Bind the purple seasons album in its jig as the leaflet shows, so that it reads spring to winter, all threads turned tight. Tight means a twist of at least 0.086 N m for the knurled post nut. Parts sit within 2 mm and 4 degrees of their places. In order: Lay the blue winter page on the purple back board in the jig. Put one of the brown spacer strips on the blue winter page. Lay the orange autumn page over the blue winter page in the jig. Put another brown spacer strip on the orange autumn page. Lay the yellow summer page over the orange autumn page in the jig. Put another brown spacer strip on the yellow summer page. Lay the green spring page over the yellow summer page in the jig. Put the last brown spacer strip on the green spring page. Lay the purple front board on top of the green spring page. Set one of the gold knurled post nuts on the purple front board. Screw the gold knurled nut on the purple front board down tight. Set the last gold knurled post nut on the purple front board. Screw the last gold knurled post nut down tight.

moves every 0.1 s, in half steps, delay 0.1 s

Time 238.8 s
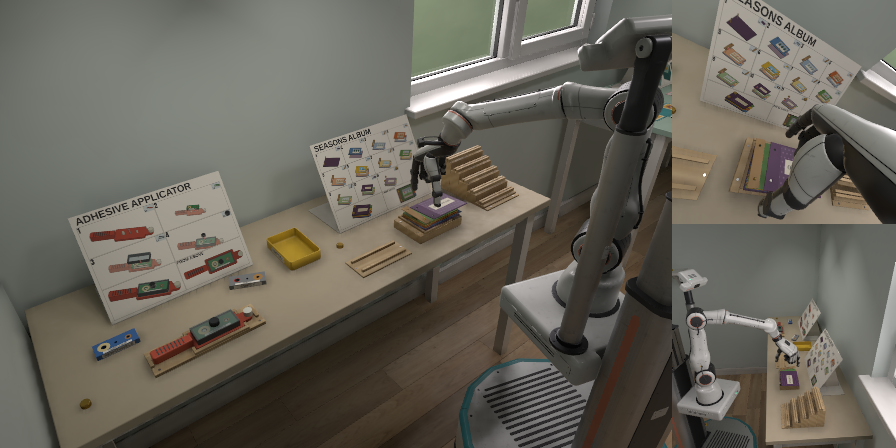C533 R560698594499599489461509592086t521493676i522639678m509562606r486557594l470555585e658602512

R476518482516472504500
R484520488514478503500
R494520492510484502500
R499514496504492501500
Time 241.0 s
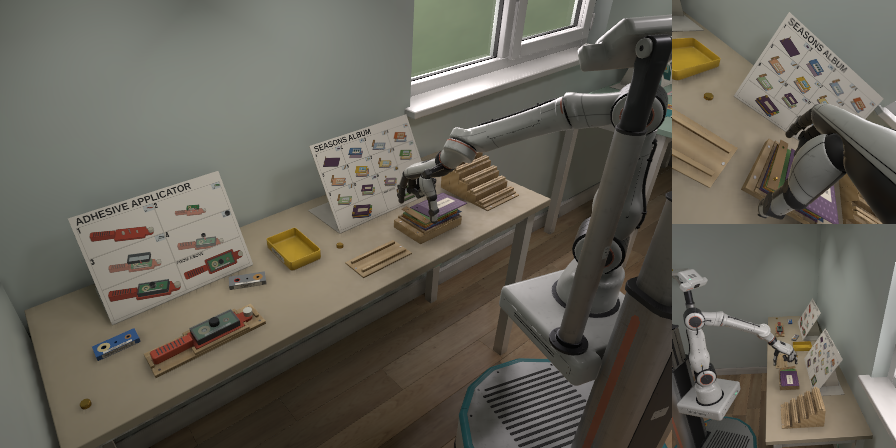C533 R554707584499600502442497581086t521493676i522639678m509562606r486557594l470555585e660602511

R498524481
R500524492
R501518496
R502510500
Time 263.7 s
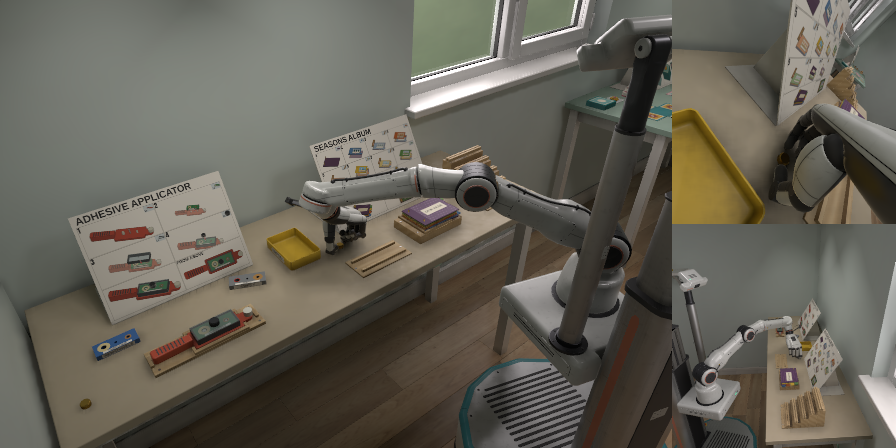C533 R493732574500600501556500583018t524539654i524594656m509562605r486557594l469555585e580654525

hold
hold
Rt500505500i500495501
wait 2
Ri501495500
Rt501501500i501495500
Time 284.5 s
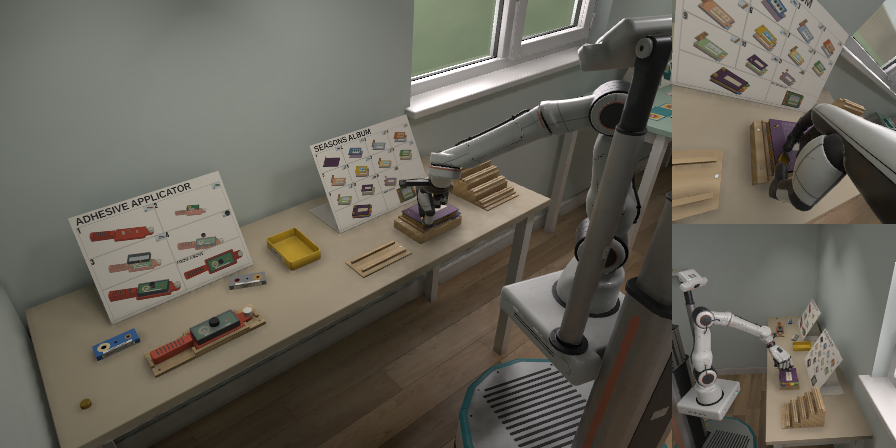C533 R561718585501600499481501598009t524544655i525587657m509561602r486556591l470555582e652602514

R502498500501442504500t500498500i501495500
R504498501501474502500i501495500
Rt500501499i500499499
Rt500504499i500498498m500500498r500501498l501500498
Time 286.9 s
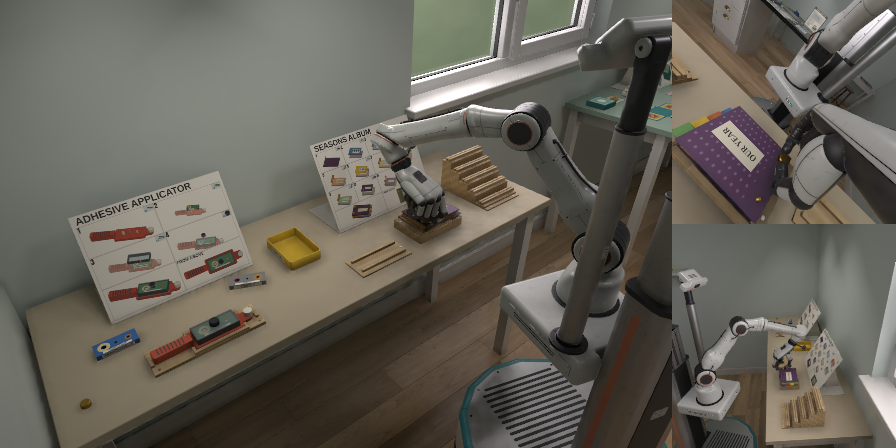C533 R561718584501600501562500422007t525546654i525583657m509564589r486561579l469559572e614623546

R500498500497548503500t500501500i500499500
R500498500497508503500t500499500i500501500
R502500499500468502500t500498500
R504500499500436502500t500498500i500502500
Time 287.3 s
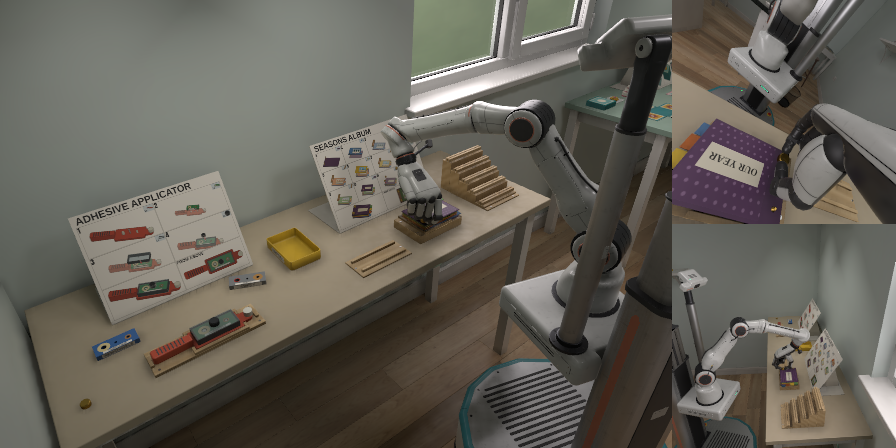C533 R561718584500600500553500415009t525545654i525585657m509564589r486561579l469559572e615623547

R502500499500412502500t500497500i500502500
R504500499502396500500t500495500i499506499m500499503r500499502l500499502
R504500499504388499500t499498500i499507499m500499508r500498506l500498505
R502498500502388499500t499500500m500499508r500498505l501496506
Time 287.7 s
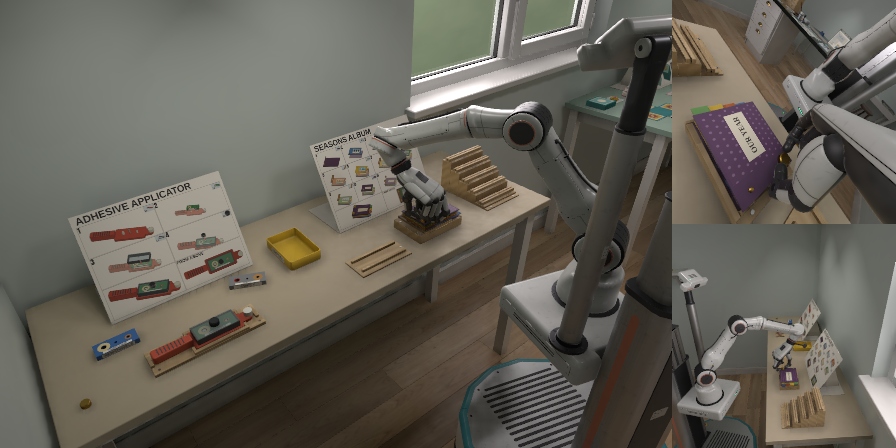C533 R561718584498600499596501473015t525540654i525590656m509563592r486560582l469558574e613620538

R504498501502388499500i499504500m500500509r500498509l501498507
R504498501504388499500i500502501m500500508r500500505
R502496500504390499500t500501500i500501501m500499507r500501505l500501504
R501496502502388499500i500500501r500500503l501500502
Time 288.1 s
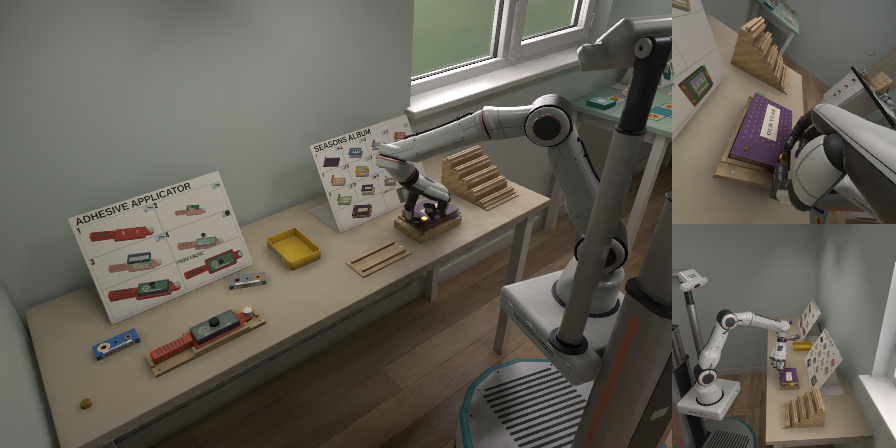C533 R561718585499600499584501554015t524542654i524594656m509562603r486559590l469556581e623611526

R501498502502390500500i500499501l501500502
R502498500504390501500i500498501r500499502l501500502
R500498500503396503500r500499502l500499502
R500498498501402502500
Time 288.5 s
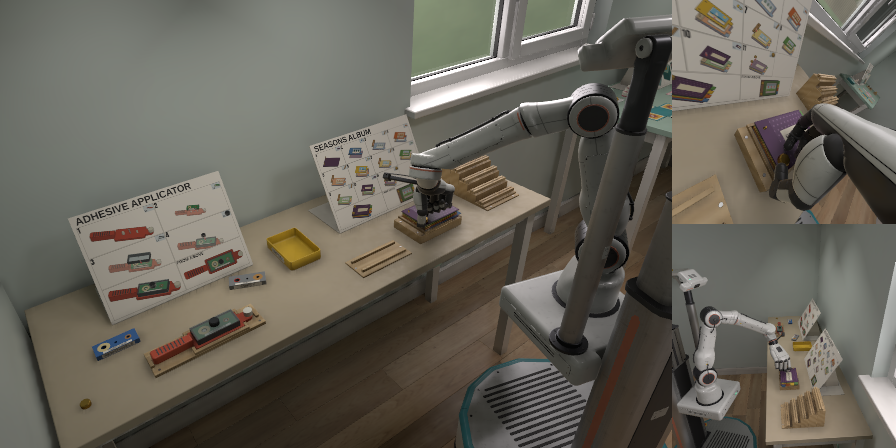C533 R561718585500600499518501598013t524542654i524592657m509561605r486558593l470556584e643603517

R502498499501412502500t500504500i500495500
R502498499501420502500
R502498500501436502500i501495500
R502498500501468502500t500498500i501495500
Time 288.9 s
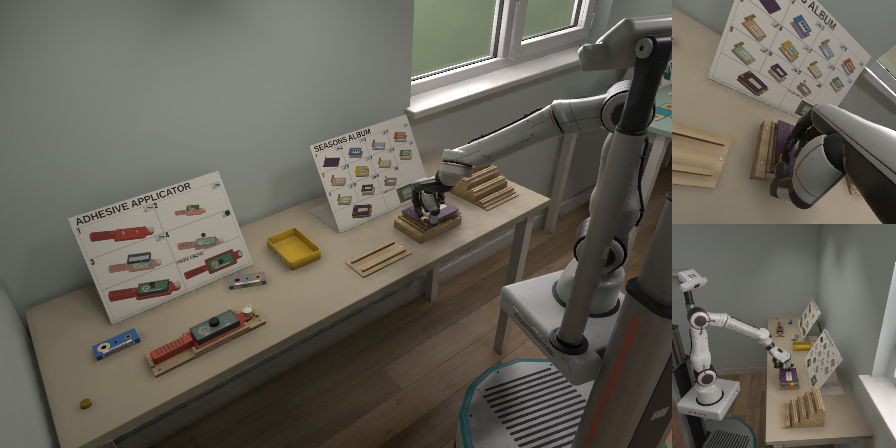C533 R560718585501600499460501592008t525545655i525587657m509561605r486557594l470555585e656602513

Ri501495500
Rt500499500i500499500
R504498501500512502500t500502499i500499498r500500499l501500499
R504498501500540502500t500504499i500498498m500500496r500500496l501501496
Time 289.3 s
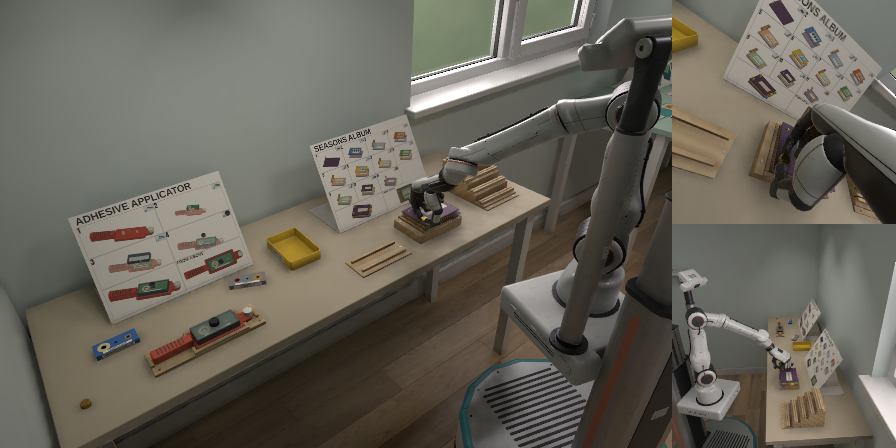C533 R561718585500600500460500591008t524544654i526585656m509561605r486557594l470555585e657602512

R502500499500566500500
R502500499500584498500m500500495r500500496l501501496
R502500499500594498500t501503499i500497499m500500495r500500496l501501496
R502502499499600498500i500498499r500500496
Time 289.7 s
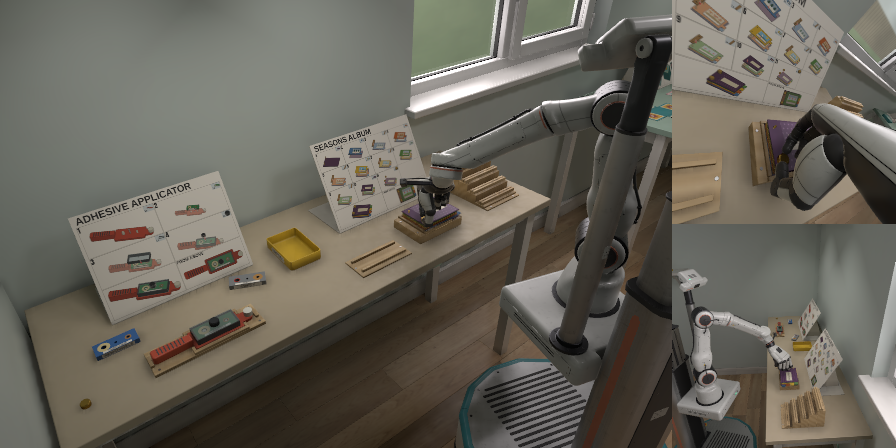C533 R561717585498600500518500598006t524545654i526583655m509562599r486557588l470557579e645603517

R500502498499604498500t501502499i500499500m500500496r500501496l500500497
R500502498497606497500t501504499i501497499m500501497r499501497l499501498
R501504496497608497500r499502498
R501504496497610497500i501496499
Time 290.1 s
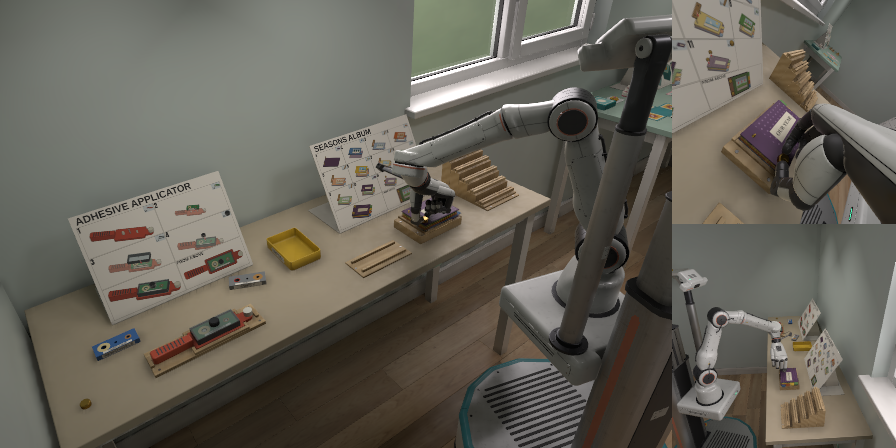C533 R561717585498600501583501556006t524546654i526584656m509562595r486558584l469558576e625610525

R501504496497612497500t500504499i500495499m500500499r500501499
R500504498496610499500t500505498i500494498m500501498r500501498l501500499
R500504498496610501500t501506498i501494498m500501497l501501498
R500504498496608501500t501507498i501493497m500501497r500501497
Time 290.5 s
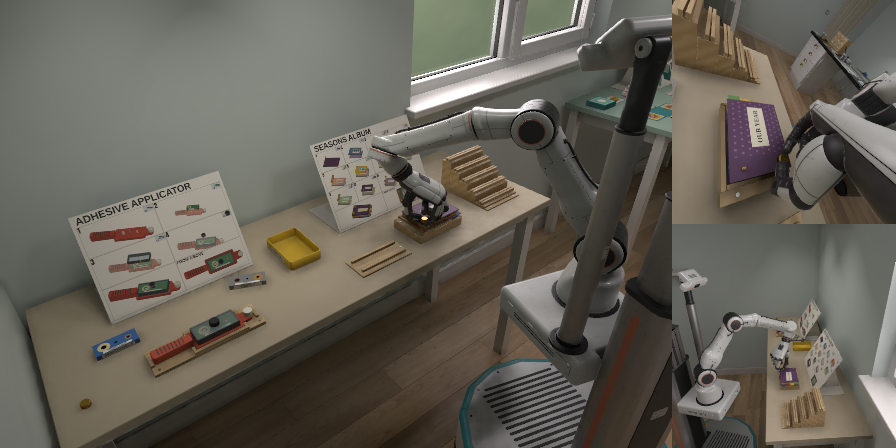C533 R561717584500600502597501474006t524546654i525584656m509563592r486560582l469558575e613620538

R500504498496608501500r500501497l500501498
R500504498496604501500m500500498
R500502500496590501500t501505498i501495498
R500502500497556503500t500502499i500498499m499500500r500500501
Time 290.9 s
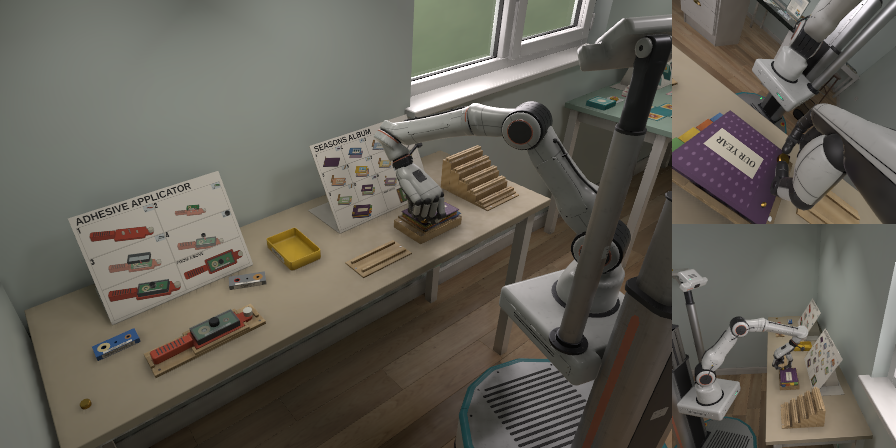C533 R561717584502600501552500414007t524546654i525584656m509564590r486560580l469559573e615623547

Rt500499500i500501500m500500501l500500501
Rt500498500i500501500
Rt500497500i500502500
Rt500497500i500503500
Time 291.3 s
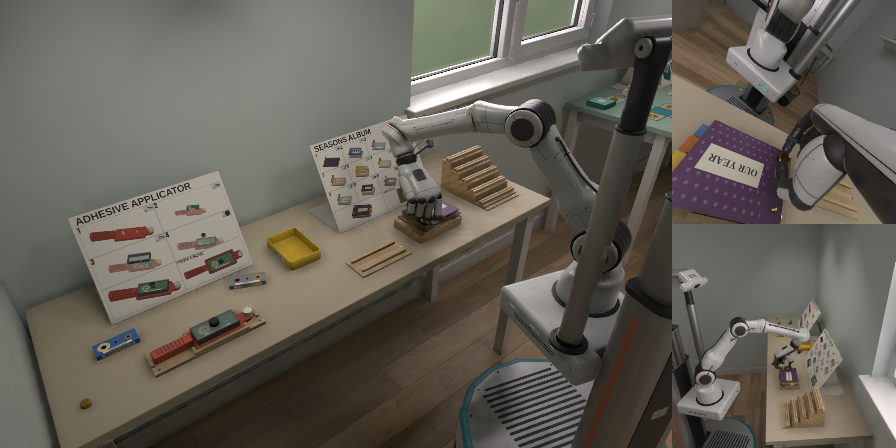C533 R560718584500600500544500410009t524544654i525585656m509564591r486560581l468559574e616623547

Rt500496500i499504500
R502498499t500498500
R502498499500476500500i499504500m500499507r500497504l500499502
R502498499500444500500t500501501i500502500m500500508r500496505l501497507
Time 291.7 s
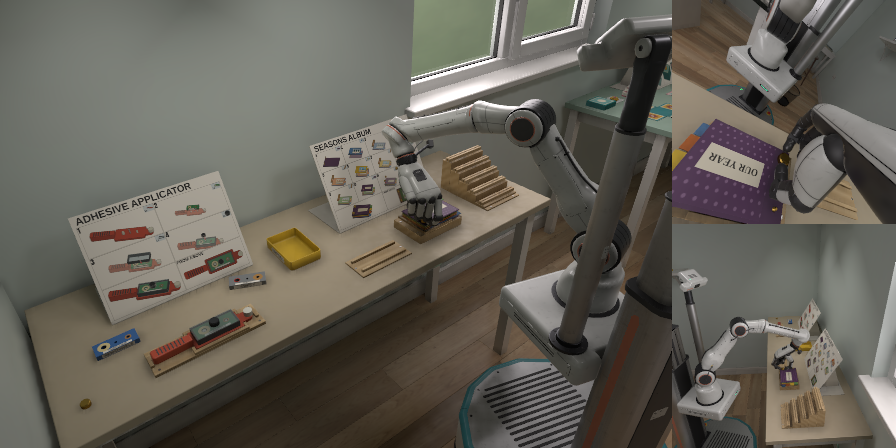C533 R561718584500600500551500414014t524541654i525589656m509563592r486559582l468559574e616623547

R502500499500418500500m499500509r500498509l501498504
R504500499502400500500m499499508l502497505
R504498499502392499500r500501505l501498504
R502498499502388499500m500500503r500500503
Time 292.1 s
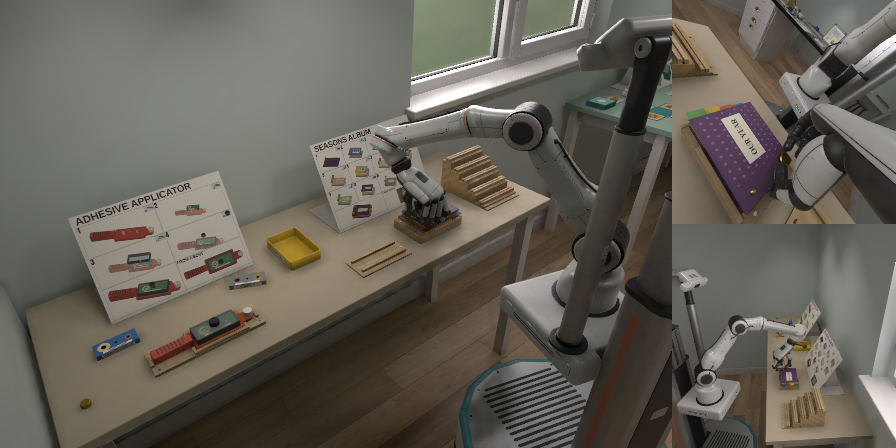C533 R561718584498600499595501468013t524542655i525591656m509562603r486557591l470555581e613621539

R502498500502388499500m500500502r500500502l500500502
R504498501504390499500m500500501l500501502
R504498501504390499500
R502498500504390499500
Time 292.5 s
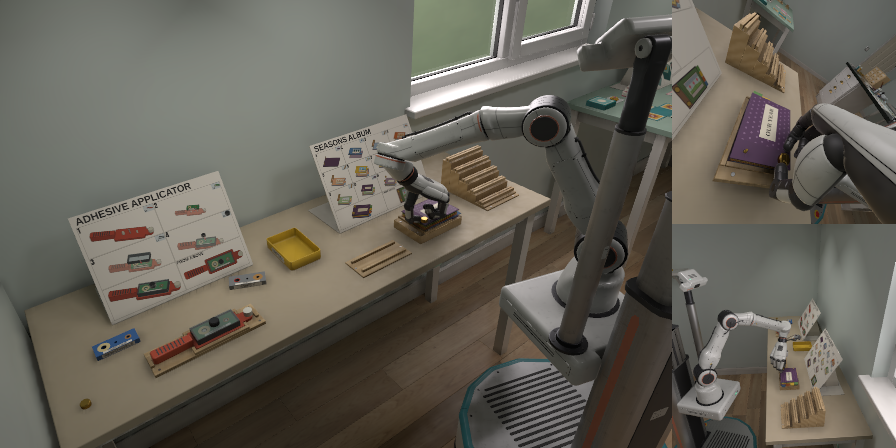C533 R561718585499600499587501549013t524542655i525591656m509562605r486557593l470555584e622612527

R500498502504390501500i499501501
R500498500502392500500
R502498500502394500500
R500498500501400502500
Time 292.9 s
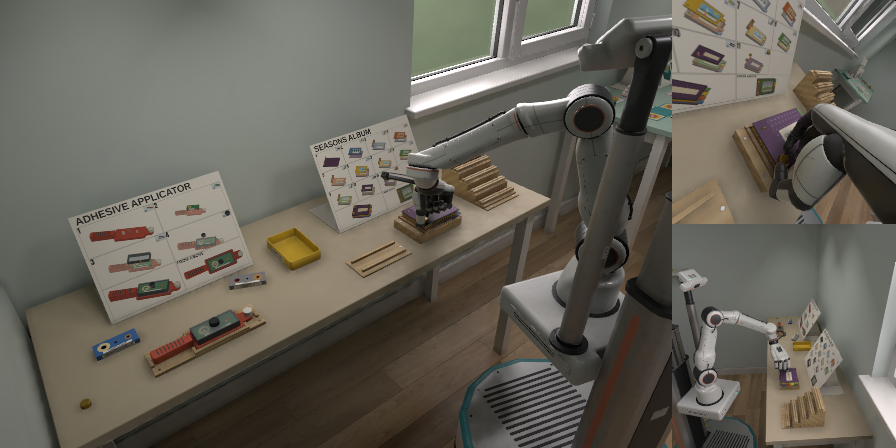C533 R561718585501600499523501597013t525542655i524591656m509562605r486557593l470556584e642604518

R500498498501408504500t500505500i501495500m500500501r500500501
R500498498501418504500
R502498499501430502500t500501500i501495500
R504498501501458502500t499498500i500495500
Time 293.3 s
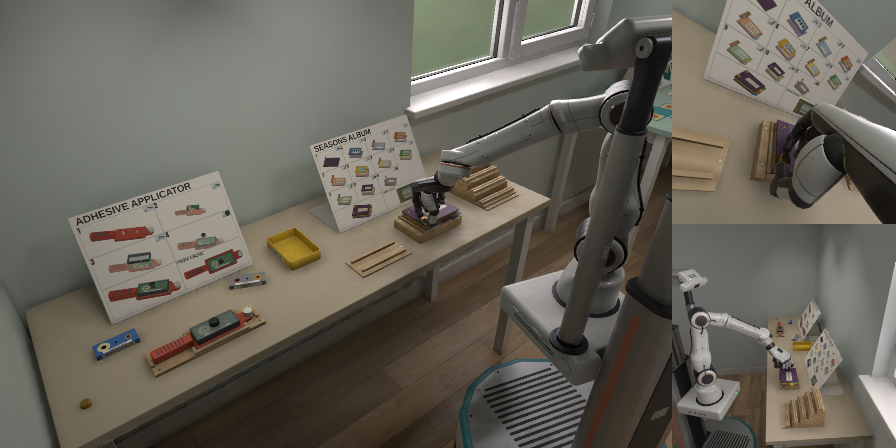C533 R560718585501600499461501592008t525546655i525587656m509561605r486557594l470556585e656602513

Ri500495500
R502498500t500499500i500499500
R502498499500508502500t500503499i500499499m500500499r500500499l501500499
R502500499500532502500t501506498i501496498m500500496r500500496l501500496
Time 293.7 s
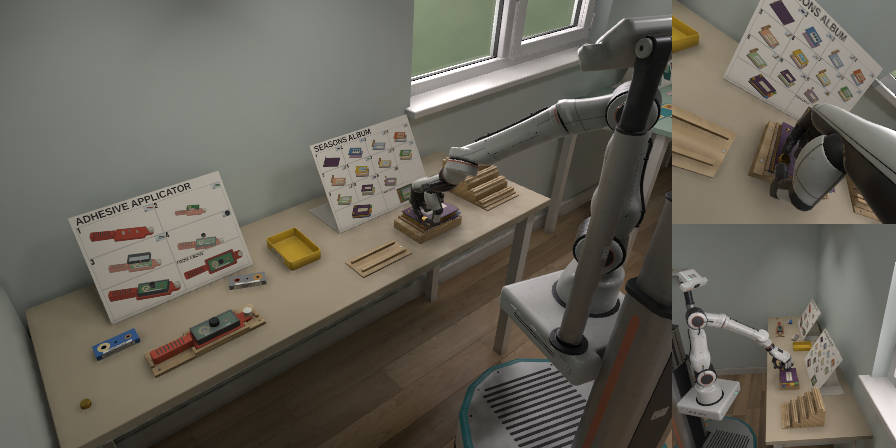C533 R561718585500600499458501591009t524544655i525585657m509561605r486557594l470556584e657602512

R502500500500558500500t501507497i501494497m500499495
R502500500500578500500m500500495r500500496l501501496
R502500499500590498500t501507498i501494497m500500495r500500496l501501496
R502500499500600498500m500500495r500500496
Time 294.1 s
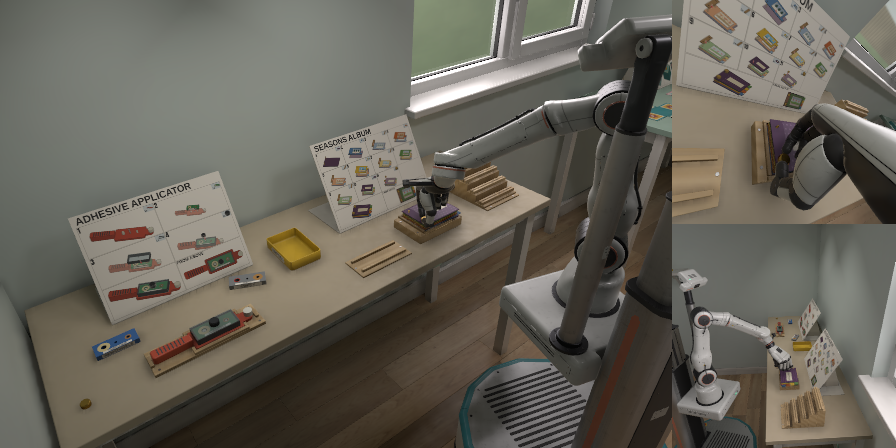C533 R561718585499600500512500599006t525546654i526584656m509561599r486557588l470556579e646603516

R502500499499602498500m500500496r499501496l500501497
R503500497497606497500i501493497m500500496r499501496l500501497
R501500496497608497500m500500496r500501496l500501497
R501502496497610497500m500500496r500501496l500501497
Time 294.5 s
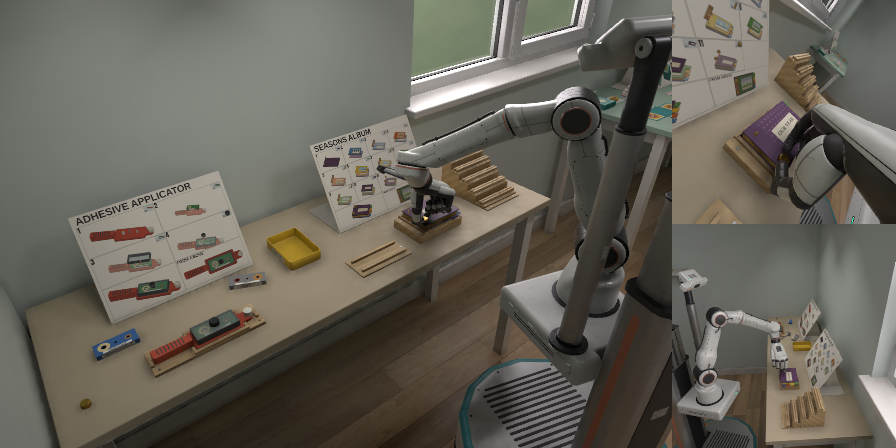C533 R561717585499600501579501561005t525546655i526584657m509561593r486558583l470558575e626610524

R501502496497610497500
R501502496497610497500m500502498r499502498l500501498
R501502496496610499500
R500502498496610501500
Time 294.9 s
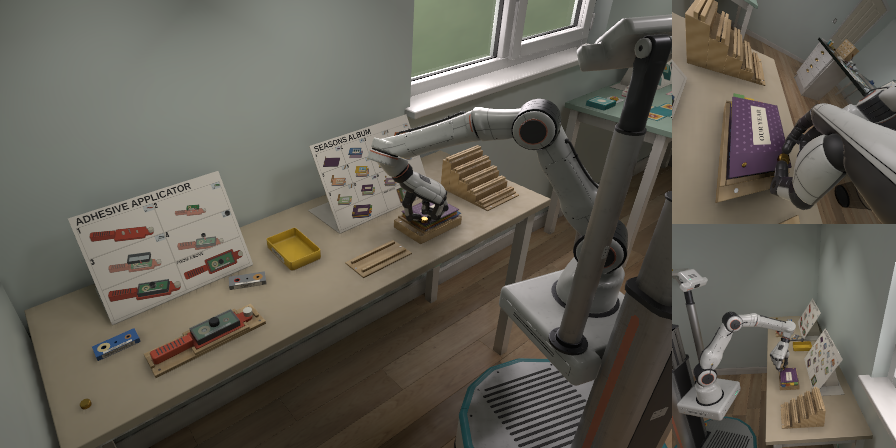C533 R561717584500600501598500482006t525546654i526584657m509563590r486559580l469559573e613620537

R500500498498610501500t500506498m500501499r500502499
R500500498498606501500
R499500498498596501500
R500500498497568503500t500503499i500497499r499500500
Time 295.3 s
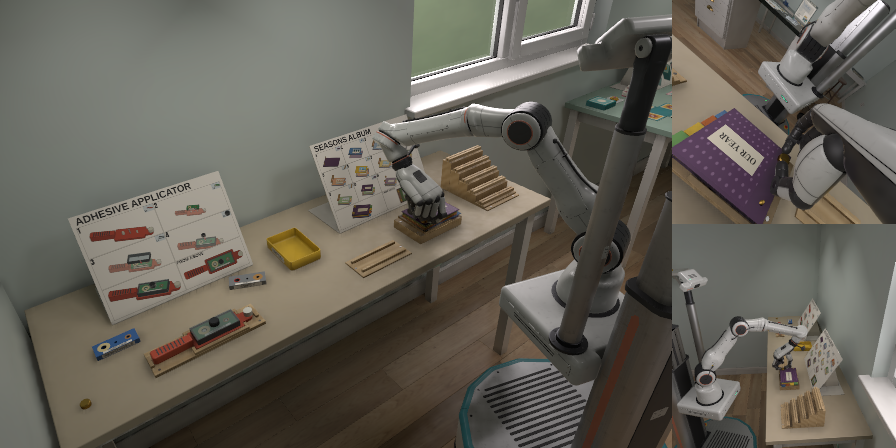C533 R561718584501600501556500417007t525546654i526584657m509564589r486561580l469559572e615623546

R500500498497528503500t500499500i500500501m500500501r500499500
R500500498497486503500i500501500
R502500499500450502500t500498500i500502500
R502500499500422502500t500498500i500503499
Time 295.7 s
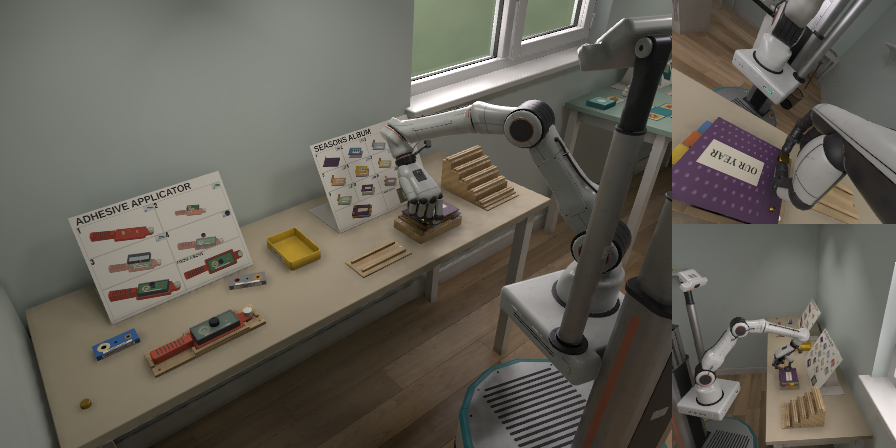C533 R561718584500600500559500419009t525545655i525585657m509564590r486560580l469559572e615623546

R502500499500402500500t500496500i500503500
R504498501502392499500i499506500m500498506r500497504l500499502
R504498501502390499500t500499500i499506500m500499508r500498509l501497508
R504498501502388499500i499505500m500500509r500500507l500498506
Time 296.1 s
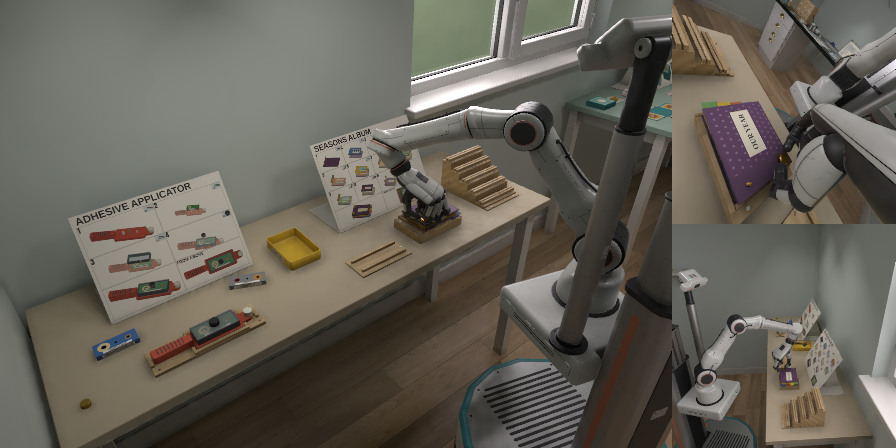C533 R561718584499600499599501484014t525541654i525591656m509562595r486557584l469557575e613620537

R504498501502388499500i499503500m500500508r500500504
R502498500504388499500m500499507r500500503l501498504
R501498502504390501500m500500503
R501498502502390500500i500500501m500500502r500500503l501499504
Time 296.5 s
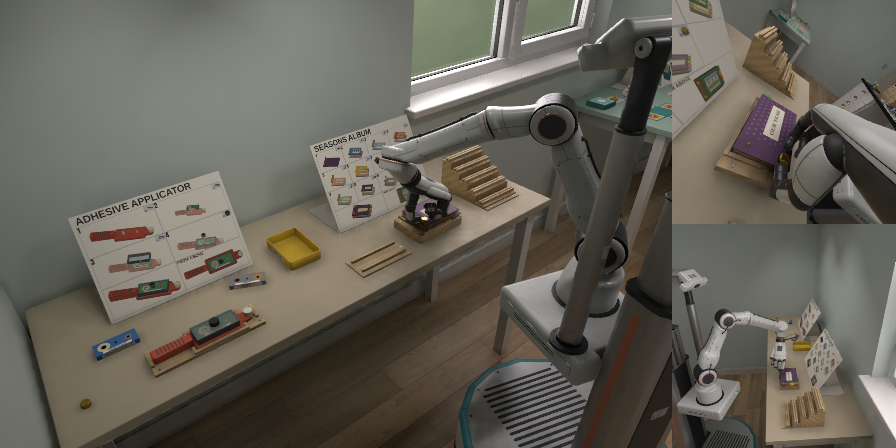C533 R561718585499600499578501563015t525542654i524594656m509562604r486558590l470555582e626610525

R502498500502390500500i500499501r500500503
R500498500504392501500l500501502
R500498500504398501500i500499501m500500501r500499502
R500498500501404502500t499504500i500497500
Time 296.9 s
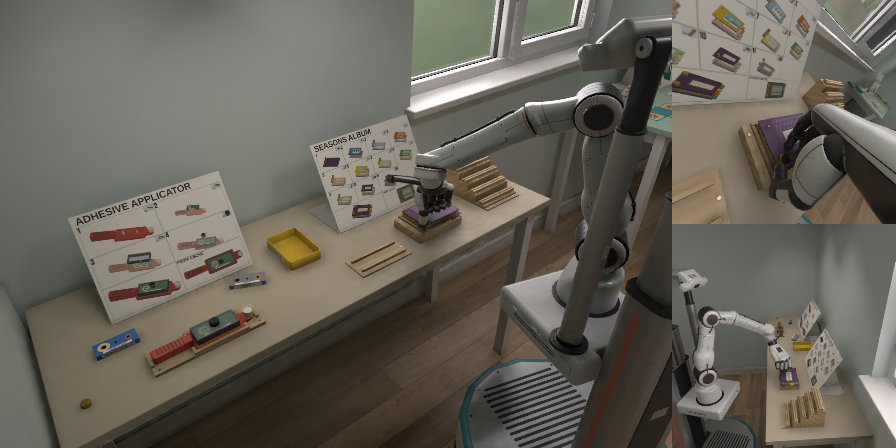C533 R561718585501600499508501600014t525542654i524592656m509562605r486557593l470555584e646603517

R502498499501416502500i500495500
R502498499501426502500t499500500i501495500
R502498500501452502500t500497500i501495500
R503498503501482502500i500495500
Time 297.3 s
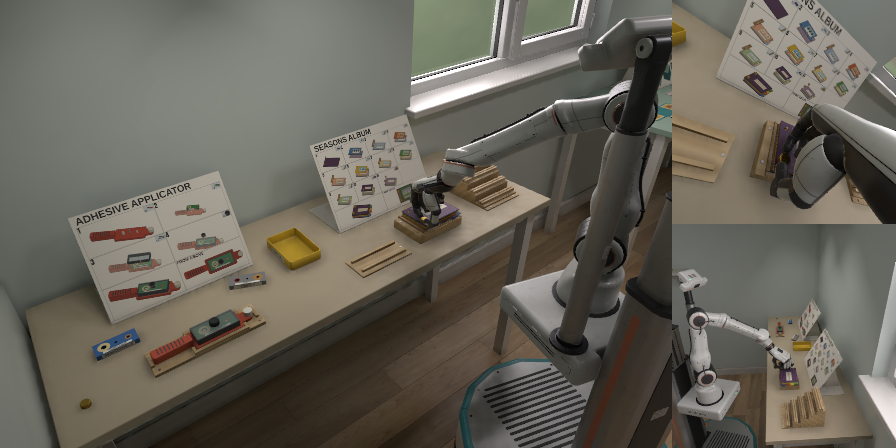C533 R560718585501600500457501590010t524543655i525587656m509562605r486557594l470555584e656602513

Ri500495500
Ri500495500
Rt500502500i500499500
Rt500505499i500498499m500500499r500500499l501500499
Rt501507498i501496497m500500496r500501496l501501497
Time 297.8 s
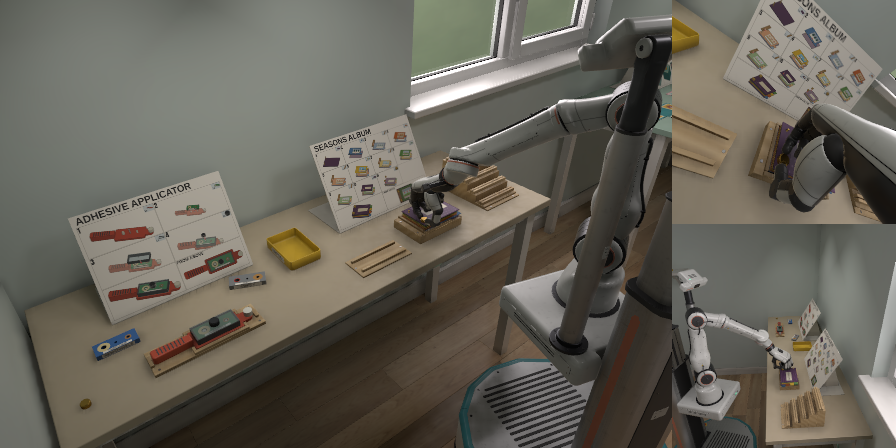C533 R560718585500600500456500590009t524542655i525583657m509562605r486557594l470555584e657602512

Rt501508497i501493496m500499495r500500496l501501496
R502498500500504500500m500500495r500500496l501501496
R502498500500522500500t500508498i501493497m500500495r500500496l501501497
R502498499500546502500i501492497m500500496r499500496l500501497
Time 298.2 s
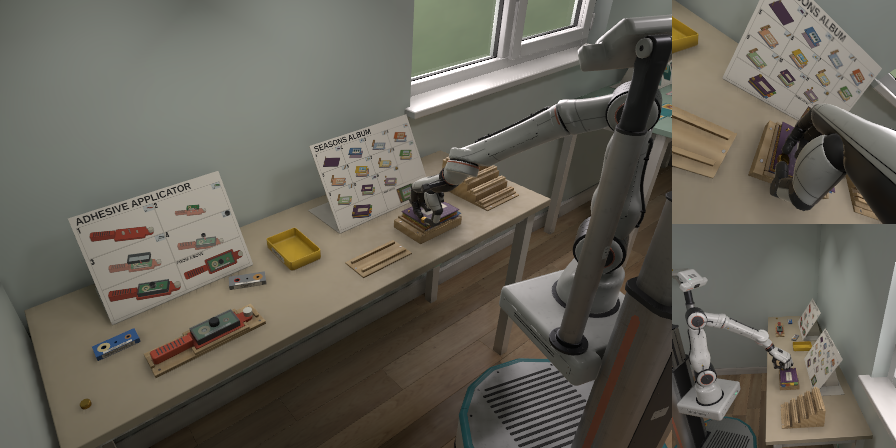C533 R561718585500600500459500591006t525545654i526583656m509561599r486557589l470557580e656602513

R502498499500560500500t501509497i502491496m500500496r499501496l500500497
R502500499500562498500m500500496r500501496l500500497
R502500499498562500500m500500496r500501496l500501497
R502500499498564500500m500500496r500501496l500501497
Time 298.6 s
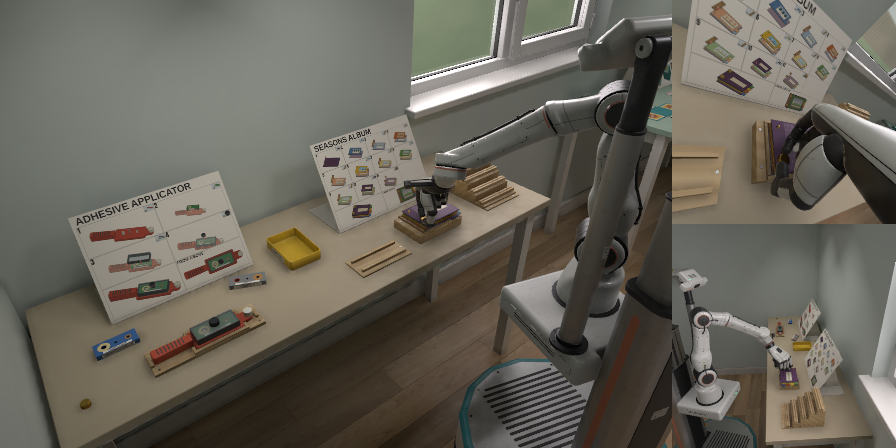C533 R561718585499600500501500600006t524546654i526583657m509562594r486558584l470557576e647603516

R502500499499564498500
R500500498499564498500m500502498r499502498l500501498
R500500498499564498500
R502500499499564498500
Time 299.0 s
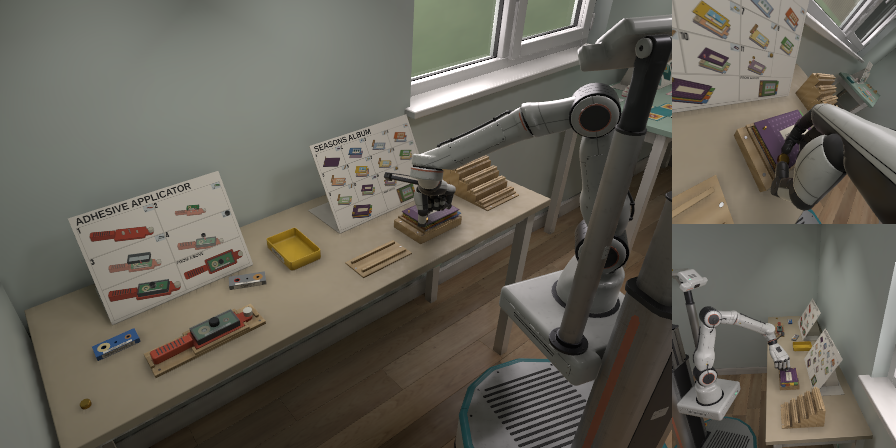C533 R561717585499600500548500587006t524546654i526583657m509563590r486559580l469559573e634606520

R502500499499564498500m500501499r500502499
R502500499498564500500
R500500498498564500500
R500500498498564500500
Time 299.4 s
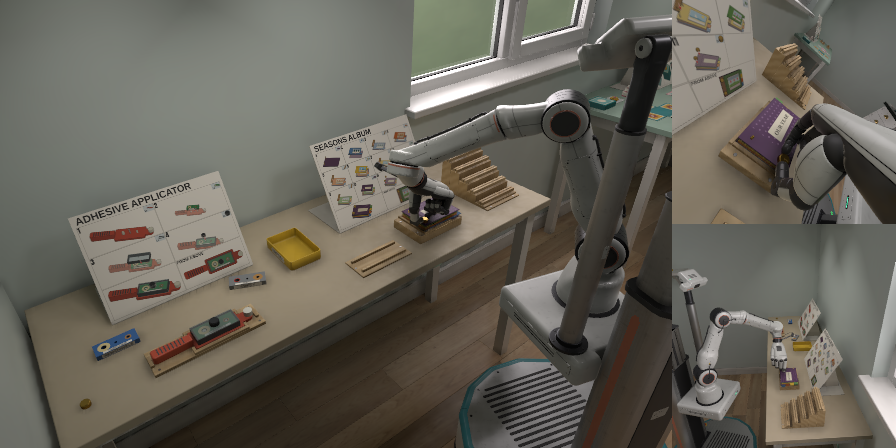C533 R561717585499600500583500555007t524546654i526583657m509564589r486561580l469559572e623611526

R500500498498564500500
R500500498498564500500
R500500498498564500500
R500500498498564500500
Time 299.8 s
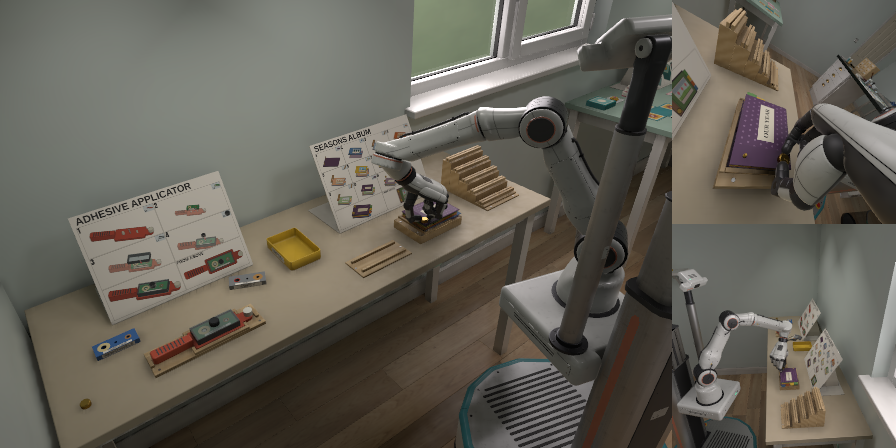C533 R561718584500600501600500510007t523546654i526583657m509564589r486561579l469559572e615618533

R500500498498562500500
R500500498498562501500
R500500498498564501500
R500500498498564501500t504508497
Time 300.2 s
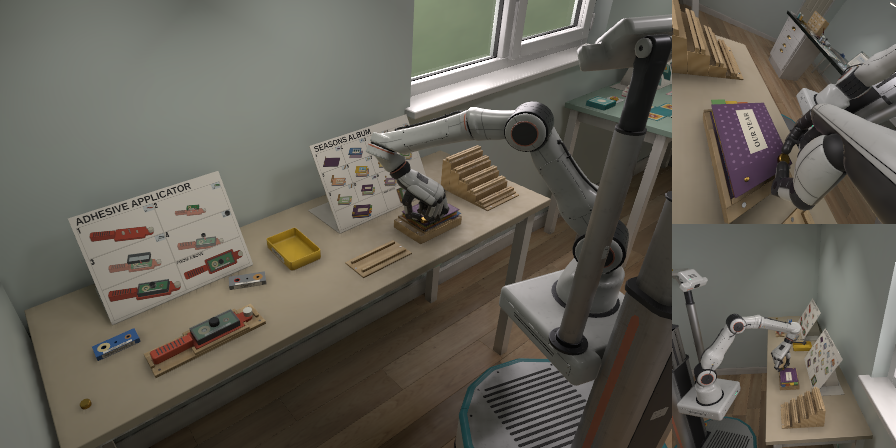C533 R561718584500600501593500462007t523546654i526583657m509564589r486561579l469559572e612622541

R500500498498564501500
R500498500500564502500
R500498500500562502500
R500498500498560501500
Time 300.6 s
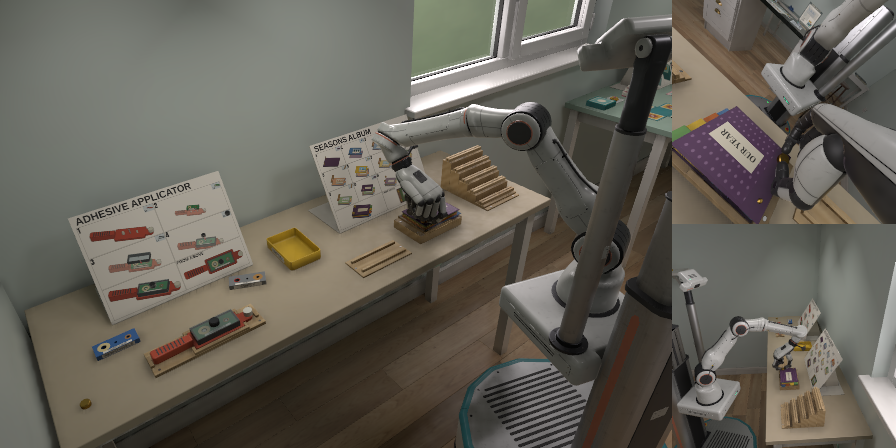C533 R561718584500600501564500423007t524546654i526583657m509564589r486561579l469559572e614623546

R500498500498542501500
hold
hold
Rt502506498i500494498
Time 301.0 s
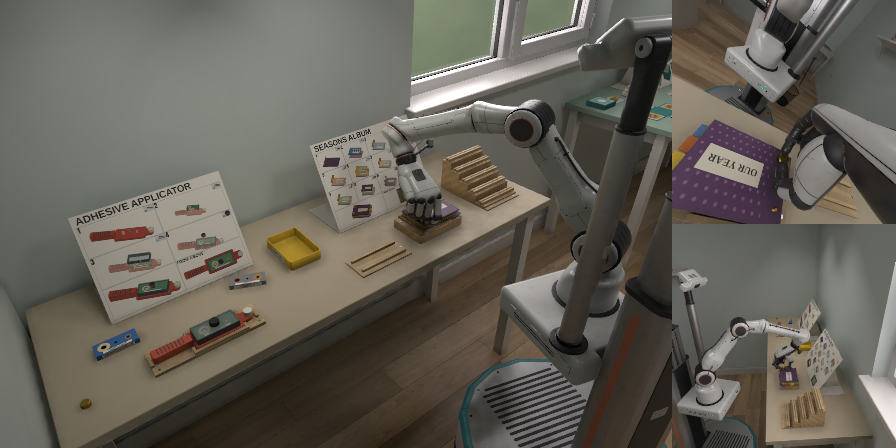C533 R560718584500600500544500410007t524546654i526583656m509564589r486561579l469559572e616623548

Rt501503499i500498499
Rt500499500i500501500
R502500499
Rt500498500i500502500
